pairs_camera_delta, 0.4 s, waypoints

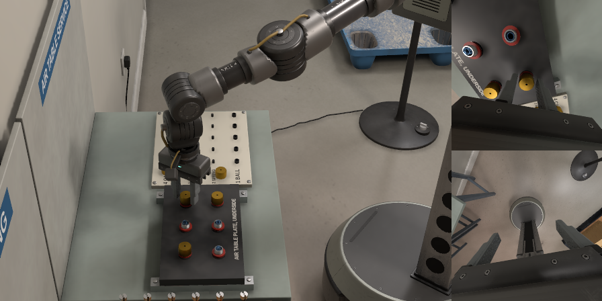R 421 -583 2081, -1 78 63, 60 -50 62, 110. L -93 104 1732, 0 78 63, -87 -31 38, 36. Camera 2088, 1 -78 -63

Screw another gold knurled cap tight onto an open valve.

R: position x=+0 y=+0 z=+0 rotation rx=+0.0 ry=+0.0 rz=+0.1 | L: position x=+0 y=+0 z=+0 rotation rx=+0.1 ry=+7.0 rz=+5.7 grip=-15
